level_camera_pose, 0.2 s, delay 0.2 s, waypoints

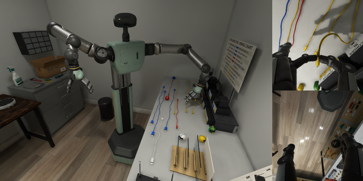R -384 396 773, 0 100 0, 100 0 10, 126, tips 0 -75 145, 23 74 147, 0 74 147, -23 74 147. L 536 659 1040, -18 98 -1, 98 18 10, 3, tips 0 12 127, 23 -78 145, 0 -8 130, -23 -84 143. Base. Camera 764, -1 46 89, 100 2 0
R404599443500600500600500510126t500500500i500500500m500500500r500500500 L634665510482598499598518510003t500500500i500500500m500500500r500500500 B500500500

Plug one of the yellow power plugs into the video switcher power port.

L638665526476596489586526544000t500481486m500530473r500496497
